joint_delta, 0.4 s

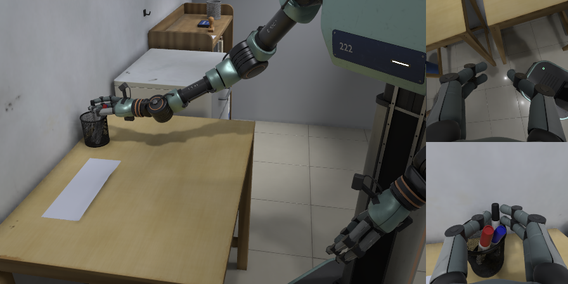R joints -1 41 58 -74 -34 -143, 491 -760 121, 62 -78 -9, -78 -62 2, 15, tips 0 -19 145, 12 13 146, -12 13 147. L joints -28 8 139 28 -80 37, 359 159 135, 45 -40 -80, -83 -52 -21, 34, tips 0 26 145, 12 -25 147, -12 -25 146. Torso joints 703. Camera 894 516 690, -50 -72 -48, -82 57 0

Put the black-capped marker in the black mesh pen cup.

R500500501501500499519t500493500i500512501m500511499 Lt500500500i500500500m500500500
